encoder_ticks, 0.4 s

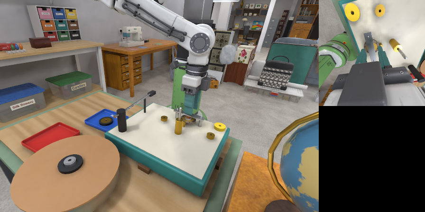R joints -14 90 -115 102 -96 65 -160, 521 376 932, 0 1 -100, 99 13 0, 36. Torso joints 508. Base. Camera 982 618 1208, -67 -57 -47, -66 75 4
1891,3076,741,3213,961,2791,226,36,508,0,0,2048

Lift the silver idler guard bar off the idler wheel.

1890,3058,721,3211,937,2778,229,36,508,0,0,2048
